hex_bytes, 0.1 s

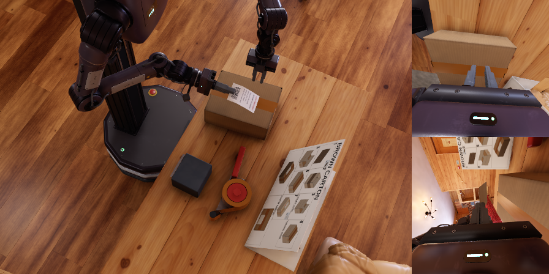R 96 1412 839, 94 16 -31, -15 99 4, 0. L 203 1450 918, -7 98 -20, 95 0 -31, 20. Base. Camera 1624, 0 91 42, 100 0 0

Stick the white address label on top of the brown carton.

80282C8117AB801802FFB800800800800800800D1E800800800
